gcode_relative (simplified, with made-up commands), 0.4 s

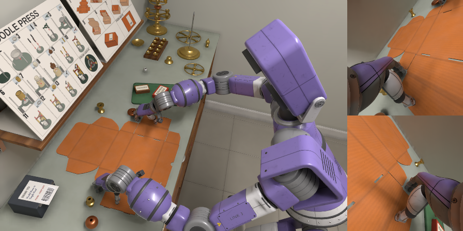R 626 -228 19, -6 -31 -95, 100 1 -7, 74, tips 15 3 125, 20 94 125, 4 90 125, -12 91 122. L 631 199 18, -3 12 -99, -87 49 9, 74, tips 15 -3 124, 20 -93 125, 4 -91 125, -12 -92 122. Base. Camera 326 689 1000, 13 -71 -69, -96 -26 8

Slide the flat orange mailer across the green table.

T1 G91 G1 X-52.0 Y4.1 Z2.5 A4.1 B1.3 C9.5 S72.5
T1 M100 (index) 1.0 -1.5 0.6
T2 G91 G1 X-54.3 Y7.1 Z2.2 A-0.1 B0.0 C0.1 S72.9
M100 (base) 0.3 0.2 0.0
